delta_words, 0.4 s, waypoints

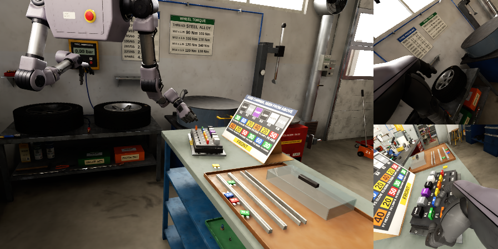R 84 396 1399, 77 62 14, 4 17 -98, 21, tips 16 21 108, 23 71 109, 5 43 74, -11 40 66, -27 37 59. L -627 198 1539, 0 88 48, -25 46 -85, 96, tips 15 12 123, 26 -105 124, 5 -106 125, -16 -106 122, -40 -102 103. Base. Camera 508, 2 29 96, 100 -5 0

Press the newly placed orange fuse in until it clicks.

R down 28 tipaway 0 close 1t500500500i500500500m500500500r500500500l500500500 B500500500
